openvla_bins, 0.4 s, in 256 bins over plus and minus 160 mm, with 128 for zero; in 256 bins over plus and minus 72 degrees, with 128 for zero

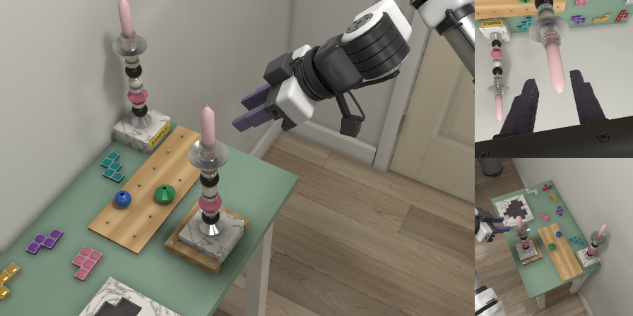R 14 -67 884, -68 31 66, -28 72 -63, 36. Camera 977, 1 -66 -75

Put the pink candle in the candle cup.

done
